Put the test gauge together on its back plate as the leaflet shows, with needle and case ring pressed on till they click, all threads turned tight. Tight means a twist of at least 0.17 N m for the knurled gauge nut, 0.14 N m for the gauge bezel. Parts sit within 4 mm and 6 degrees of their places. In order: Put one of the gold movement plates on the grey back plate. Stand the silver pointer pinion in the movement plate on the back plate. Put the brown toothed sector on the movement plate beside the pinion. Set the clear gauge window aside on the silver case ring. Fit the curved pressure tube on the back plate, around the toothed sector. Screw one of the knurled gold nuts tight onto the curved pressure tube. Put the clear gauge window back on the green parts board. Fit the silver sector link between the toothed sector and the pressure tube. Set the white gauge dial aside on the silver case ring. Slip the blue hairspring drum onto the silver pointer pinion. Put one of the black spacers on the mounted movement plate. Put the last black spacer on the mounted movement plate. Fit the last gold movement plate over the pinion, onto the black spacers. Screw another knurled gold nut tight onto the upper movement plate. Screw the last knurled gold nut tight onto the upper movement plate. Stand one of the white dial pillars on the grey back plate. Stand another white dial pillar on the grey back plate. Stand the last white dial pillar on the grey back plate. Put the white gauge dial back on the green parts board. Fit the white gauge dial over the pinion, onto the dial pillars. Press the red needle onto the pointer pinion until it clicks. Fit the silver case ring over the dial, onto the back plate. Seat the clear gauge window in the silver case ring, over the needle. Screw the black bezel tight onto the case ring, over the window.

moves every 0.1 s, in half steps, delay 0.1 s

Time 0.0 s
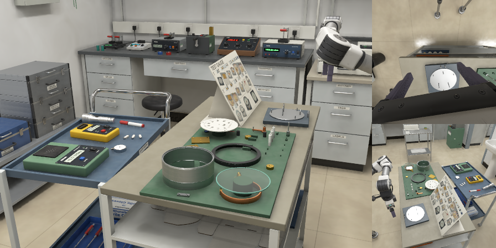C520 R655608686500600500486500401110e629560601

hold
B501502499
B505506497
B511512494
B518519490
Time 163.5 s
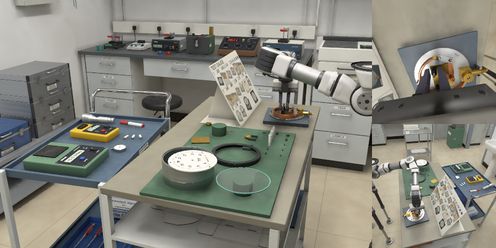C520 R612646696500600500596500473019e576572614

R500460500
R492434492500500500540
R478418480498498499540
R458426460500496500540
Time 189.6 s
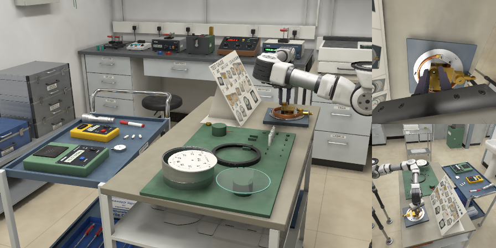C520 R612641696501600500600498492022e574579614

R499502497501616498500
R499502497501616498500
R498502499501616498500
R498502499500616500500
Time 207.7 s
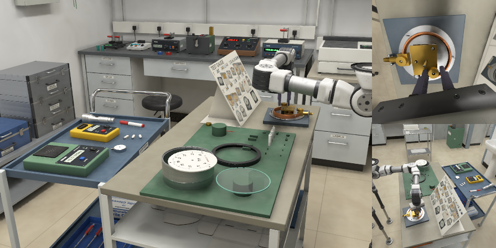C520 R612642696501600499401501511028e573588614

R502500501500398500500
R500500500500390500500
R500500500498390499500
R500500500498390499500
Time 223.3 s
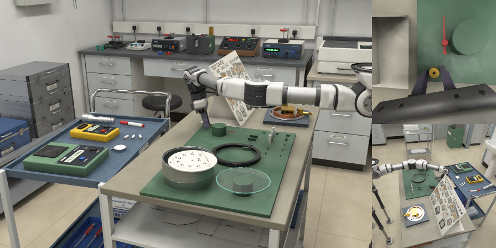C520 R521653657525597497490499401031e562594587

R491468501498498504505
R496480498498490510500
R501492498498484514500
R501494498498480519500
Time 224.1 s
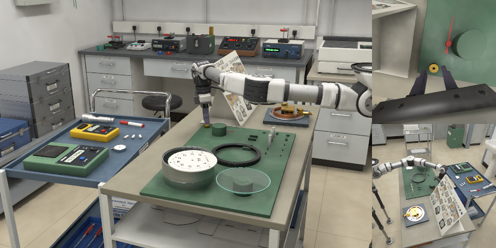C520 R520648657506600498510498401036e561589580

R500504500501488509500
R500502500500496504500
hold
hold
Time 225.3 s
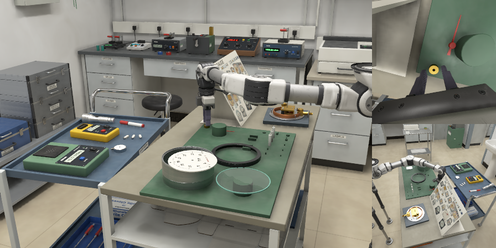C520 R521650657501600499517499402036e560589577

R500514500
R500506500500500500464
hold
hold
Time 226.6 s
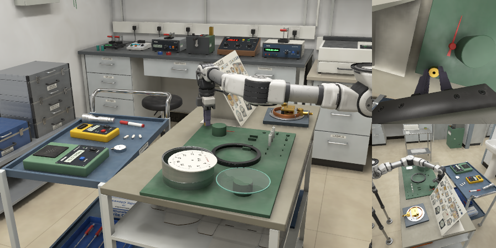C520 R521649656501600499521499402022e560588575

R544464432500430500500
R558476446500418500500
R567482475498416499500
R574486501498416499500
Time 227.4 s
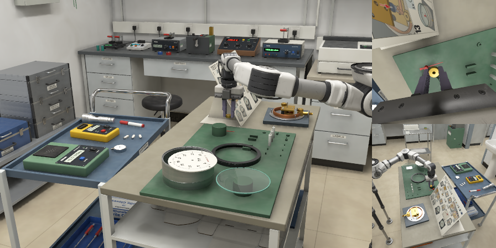C520 R545638647500600499595500470022e562576559

R586490543500416500500
R586490548500414500500e504478541
R588490549500414500500
R587490550500416500500
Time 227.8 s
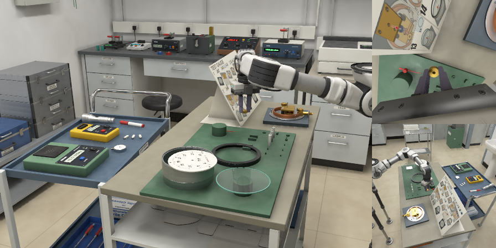C520 R563636656500600499595500530022e563571566

R586490552500416500500
R588490553500416500500e509490560
R589490551502414501500e508502562
R587492550502414501500e514496565
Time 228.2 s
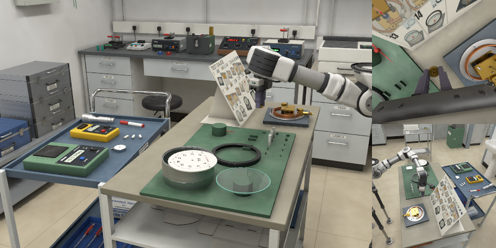C520 R581633667501600499562500579022e565566578

R586490552500416500500e514504569
R586496552500416500500e518506575
R581506550500420500500
R559526536500442500500
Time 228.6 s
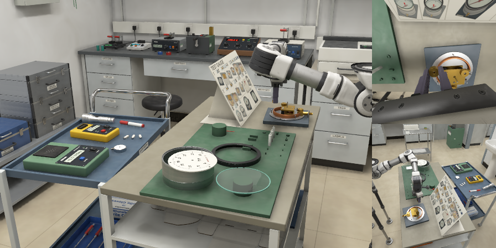C520 R597632676501600500513500599022e568567593

R533538519501468498500
R510532507
R502512501502496501500
hold
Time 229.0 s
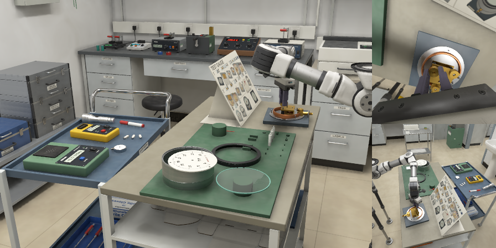C520 R608638682501600500478500597022e571568601

R501500498500500500500
R500500500
hold
hold
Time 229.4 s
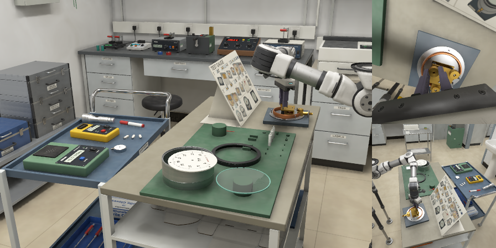C520 R608638682501600500477500597022e571567600

hold
R500502500
R500506500
R500508500498500499500
R500508500
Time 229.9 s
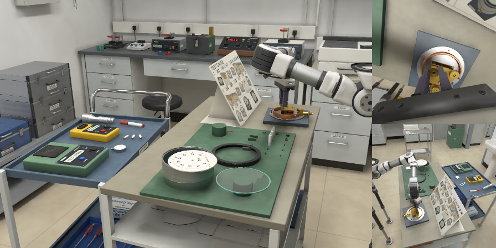C520 R608639682501600500477500597022e571568601

R499508502
R500508500
R500508500
R500510500
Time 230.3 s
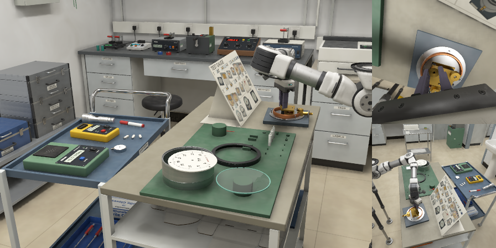C520 R608640683501600499477501597022e571569601

R500508500
R500500500
hold
hold
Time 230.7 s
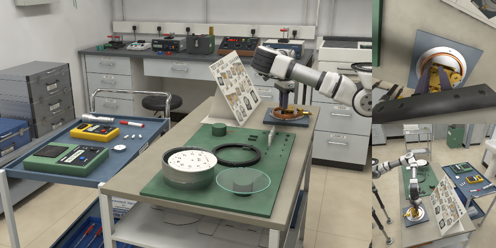C520 R608641682501600500477501597022e570569601

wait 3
R497500501
R497500501500506500500
R497500501500542500500
R497500501500584500500
R497500501502606501500
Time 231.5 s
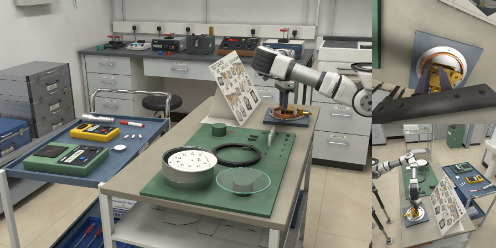C520 R608641682501600499488501599022e570570601

R497500501503610499500
R497500501503610499500
R497500501503610499500
R497500501503612499500
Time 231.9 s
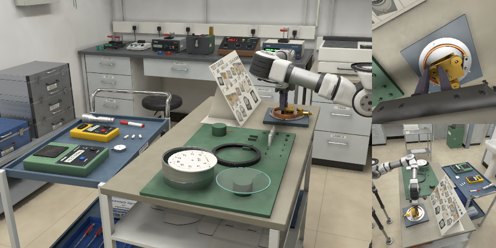C520 R608641682501600499560500580022e569574601

R497500501503612499500
R497500501501610498500
R497500501501610498500
R497500501501612498500
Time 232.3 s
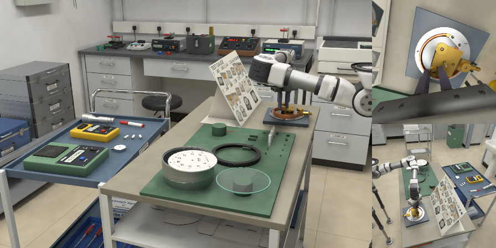C520 R608641682501600499599499514022e568578602

R497500501501612498500
R497500501501610498500
R497500501501610498500
R497500501501610498500
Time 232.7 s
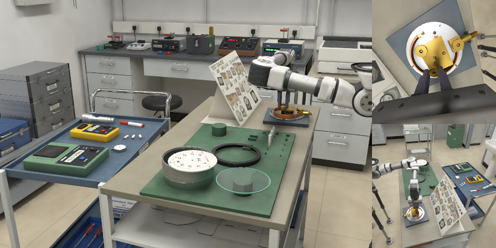C520 R608641682501600499580499439022e568581602

R497502501501610498500
R497502501501612498500
R497502501501612498500
R497502501501610498500
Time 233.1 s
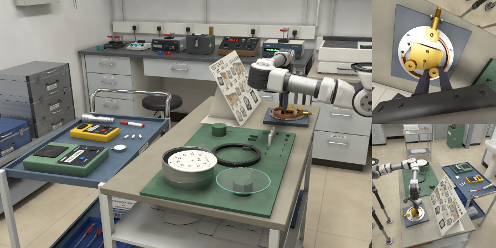C520 R608641682501600499513499401022e567584602

R497502501503610499500
R497502501503610499500
R497502501503612499500
R497502501502612501500
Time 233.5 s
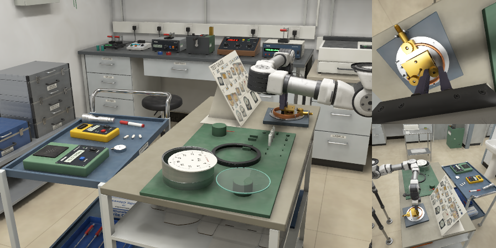C520 R608641682501600499447500415022e567586602

R497502501502610501500e498516499
R497502501501610498500
R497502501501604498500
R497502501503568499500
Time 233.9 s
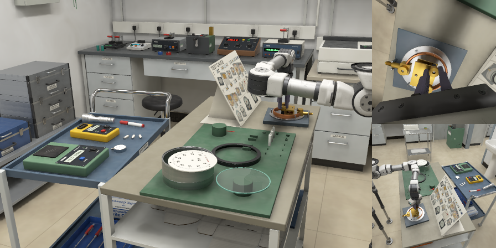C520 R608641683501600499401501487022e567589603

R497502501502528501500
hold
hold
R500500500500500500500
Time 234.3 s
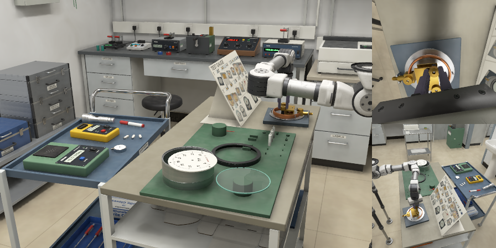C520 R608641683501600499401501517022e567589603

hold
hold
hold
R500500500500500500510
R500500500500500500506
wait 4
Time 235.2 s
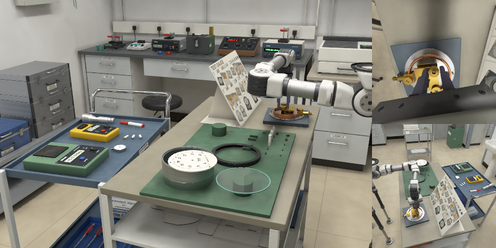C520 R608641683501600499401501517028e567589603

R500500500500498500500
R498500499500464500500
R497502501499422502500
R498502499499398502500
R500500500500392500500
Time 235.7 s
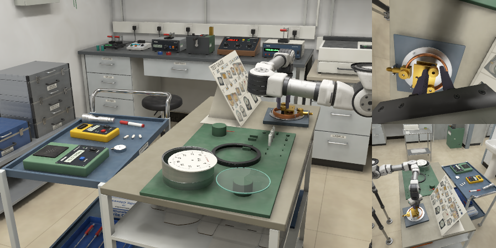C520 R608642683500600499402500482028e567588602

R500500500500390500500
R500500500498390499500
R500500500498390499500
R500500500500390500500e499498497
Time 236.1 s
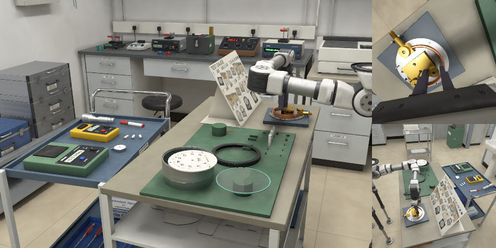C520 R608642682501600499443500418028e567586602

R500500500499390502500
R500500500499390502500
R500500500500390500500
R500500500500390500500
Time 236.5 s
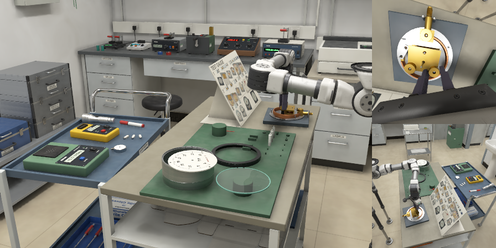C520 R608642683501600499519499402028e567585602

R500500500498390499500
R500500500498392499500
R500500500500392500500
R500500500499390502500
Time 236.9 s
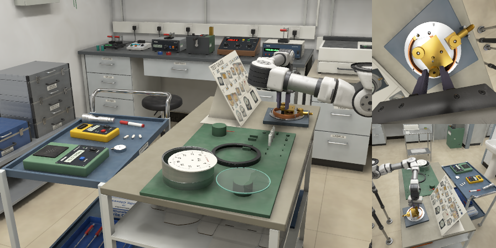C520 R608642683502600499582498443028e568582602

R500500500499390502500
R500498500500390500500
R500500500500390500500e503486499
R500500500498390499500
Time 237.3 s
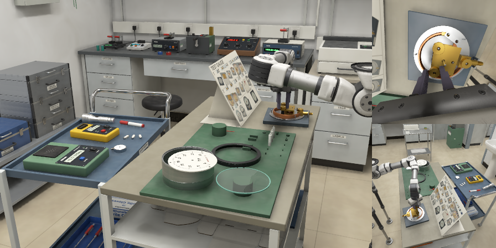C520 R608641682501600500598499519028e568578601

R502500501500392500500
R500500500499390502500
R500500500497390501500
R499500502500390500500e506484502
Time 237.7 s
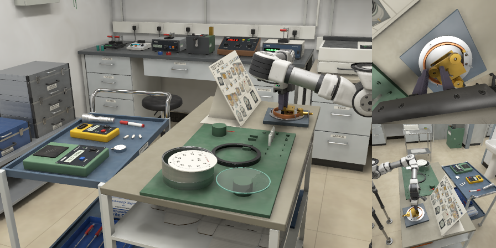C520 R608642682501600500556500583028e569574601

R500500500500392500500
R499500497499390502500
R500498500497390501500
R502500501498394499500
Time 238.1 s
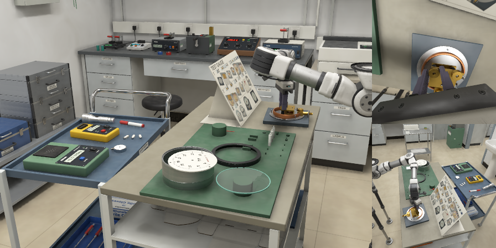C520 R608642682500600500481500598028e570570601

R500500500500426500500
R500500500500468500500
R500500500
R500500500500500500472
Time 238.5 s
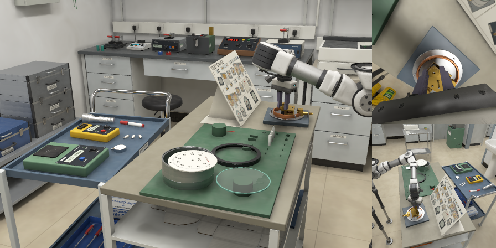C520 R608641683501600499442501582028e572566601

R500500500
hold
hold
hold
hold
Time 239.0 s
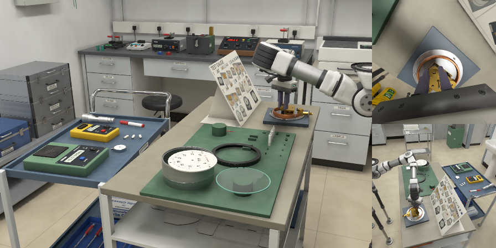C520 R608641682501600499442501582022e572566601

R499500502500502500500
R499500502500536500500
R499500502502578501500
R499500502503604499500
R499500502503610499500
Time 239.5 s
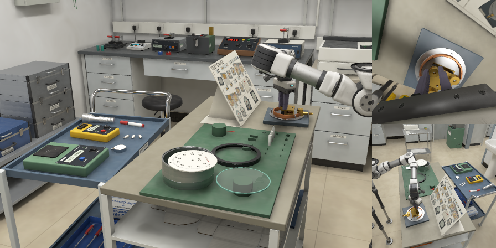C520 R608641682501600499465501594022e571567602

R499500502503610499500
R499500502503610499500
R500500500503610499500e492530499
R500500500503610499500
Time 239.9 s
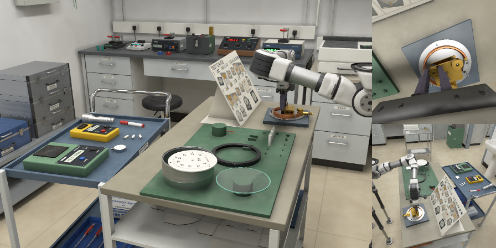C520 R608641682501600499551500586022e570572602

R500500500501610498500
R500502500501612498500
R498502499501612498500
R498502499501610498500
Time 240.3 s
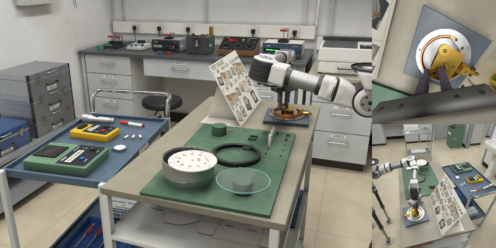C520 R608642683501600499597500524022e568577602

R498502499501610498500
R498502499501610498500
R498502499501610498500
R498502499501610498500
